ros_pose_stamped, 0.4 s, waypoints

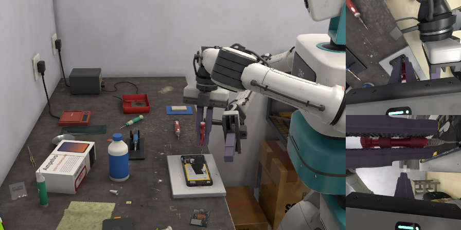R 311 -11 86, 15 99 -5, -16 -3 -99, 0. L 380 -128 73, 4 12 -99, -97 24 0, 11. Base. Camera 432 973 646, 3 -91 -41, -100 -4 1
right_pose: {position: {x: 0.3107, y: -0.0113, z: 0.0863}, orientation: {x: -0.717, y: 0.113, z: 0.002, w: 0.688}}
right_gripper: {position: 0.0000}
left_pose: {position: {x: 0.3801, y: -0.1283, z: 0.0727}, orientation: {x: -0.615, y: 0.786, z: 0.038, w: 0.053}}
left_gripper: {position: 0.0113}
base: {forward: 0.0000, left: 0.0000, turn_left: 0.000}

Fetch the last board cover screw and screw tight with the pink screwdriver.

right_pose: {position: {x: 0.3110, y: -0.0113, z: 0.0862}, orientation: {x: -0.717, y: 0.114, z: 0.002, w: 0.687}}
right_gripper: {position: 0.0005}
left_pose: {position: {x: 0.3786, y: -0.1274, z: 0.0707}, orientation: {x: -0.385, y: 0.921, z: 0.026, w: 0.060}}
left_gripper: {position: 0.0000}
